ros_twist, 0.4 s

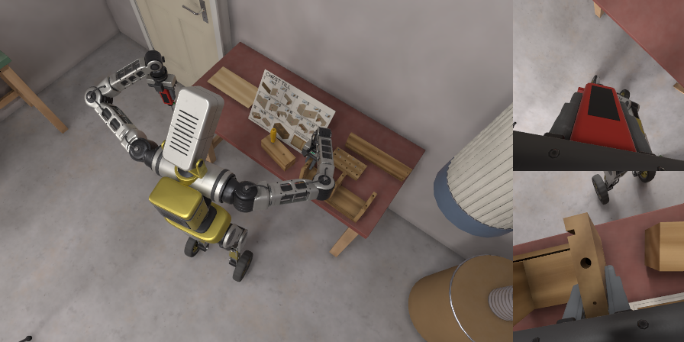R 431 -355 112, -30 7 -95, 23 97 0, 18. L 336 309 392, -1 -1 -100, 24 -97 1, 42. Base. Camera -328 -471 1580, 38 20 -90, 44 -90 -2

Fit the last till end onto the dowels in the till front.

right_twist: {linear: {x: -0.001, y: 0.000, z: 0.003}, angular: {x: -0.01, y: 0.01, z: 0.00}}
right_gripper: {position: 0.032}
left_twist: {linear: {x: 0.000, y: 0.000, z: 0.000}, angular: {x: 0.00, y: 0.00, z: 0.00}}
left_gripper: {position: 0.032}
cmd_vel: {linear: {x: 0.000, y: 0.000}, angular: {z: 0.000}}
